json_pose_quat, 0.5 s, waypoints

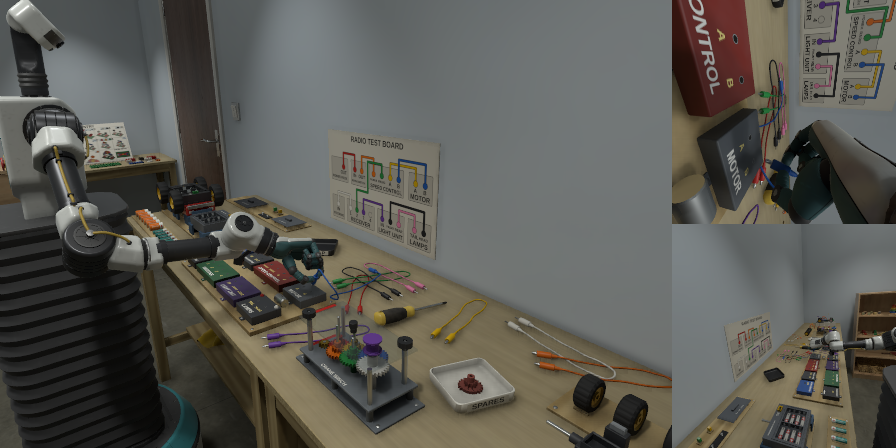R 475 -600 69, 26 -70 -66, 96 28 7, 1, tips 18 35 106, 19 56 108, 6 46 62, -11 43 56, -23 42 50. Base. Camera -45 -1450 533, 53 79 -31, 82 -57 -3
{"arm": {"position": [0.475, -0.600, 0.069], "rotation": [0.348, 0.557, 0.721, -0.220], "gripper": 0.001, "thumb": [0.018, 0.035, 0.106], "index": [0.019, 0.056, 0.108], "middle": [0.006, 0.046, 0.062], "ring": [-0.011, 0.043, 0.056], "little": [-0.023, 0.042, 0.050]}, "base": [0.000, 0.000, 0.000]}

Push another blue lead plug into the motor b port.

{"arm": {"position": [0.476, -0.600, 0.069], "rotation": [0.347, 0.557, 0.721, -0.220], "gripper": 0.000, "thumb": [0.019, 0.046, 0.101], "index": [0.022, 0.045, 0.101], "middle": [0.007, 0.046, 0.062], "ring": [-0.011, 0.043, 0.055], "little": [-0.022, 0.042, 0.050]}}
